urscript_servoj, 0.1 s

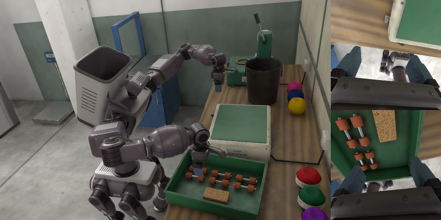R joints 125 91 -92 102 -74 86 -138, 675 -366 186, 0 0 -100, -10 -99 0, 94. L joints 128 86 -85 105 -71 93 47, 659 292 242, 0 0 -100, -1 -100 0, 94. Torso joints 127. Camera 911 -1259 1031, -33 80 -51, 94 30 -14
servoj([2.1767, 1.5820, -1.6110, 1.7766, -1.2950, 1.5051, -2.4035]) # right
rq_move(0) # right
servoj([2.2306, 1.4943, -1.4841, 1.8351, -1.2349, 1.6219, 0.8201]) # left
rq_move(0) # left
set_torso([0.127])

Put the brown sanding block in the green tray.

halt
